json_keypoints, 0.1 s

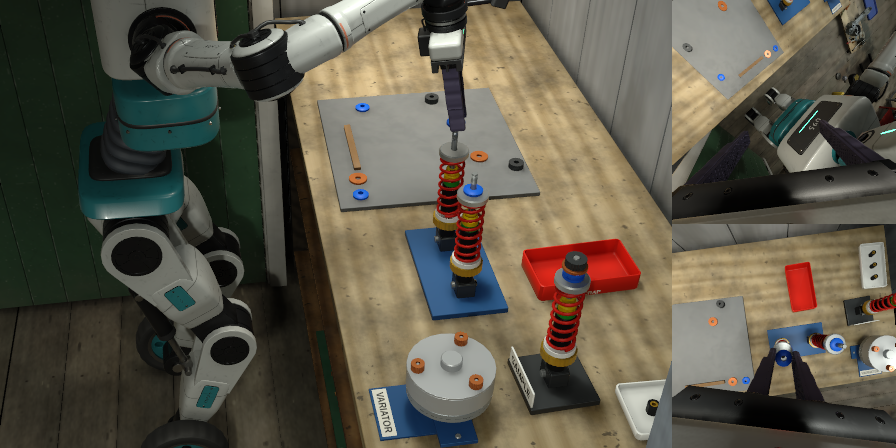R 508 -401 282, 17 -6 -98, -33 -95 0, 29. L 276 92 466, -28 -31 -91, -51 -76 42, 128. Base. Camera 76 -1685 1124, 14 77 -62, 98 -18 -1
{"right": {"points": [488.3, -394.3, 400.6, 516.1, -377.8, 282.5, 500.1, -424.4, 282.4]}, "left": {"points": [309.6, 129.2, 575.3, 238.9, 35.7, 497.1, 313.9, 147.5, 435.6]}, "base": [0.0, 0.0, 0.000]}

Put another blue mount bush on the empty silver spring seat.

{"right": {"points": [487.7, -393.8, 399.1, 511.2, -391.3, 281.0, 504.6, -410.5, 281.0]}, "left": {"points": [309.4, 129.4, 575.3, 238.7, 35.8, 497.1, 313.7, 147.7, 435.6]}, "base": [-0.1, 0.0, 0.000]}
